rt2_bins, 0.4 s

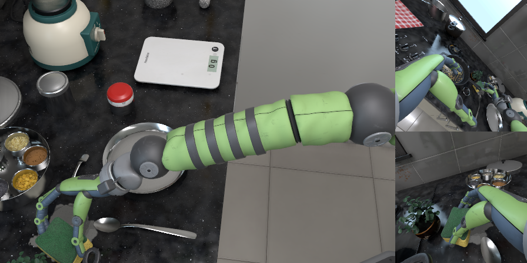R 946 48 35, 28 63 -73, 92 -40 0, 79, tips 15 -8 143, 23 86 144, 6 87 144. L 664 275 235, 45 -79 -42, -76 -58 28, 118, tips 15 27 141, 23 -110 144, 6 -110 144. Camera 643 371 851, 8 -60 -80, -99 -13 0

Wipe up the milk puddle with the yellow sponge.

0 105 90 166 129 128 139 94 128 128 128 128 128 128 128 128 128 128 128 128 128 128 128 0 128 128 128 128 128 128 128 128 128
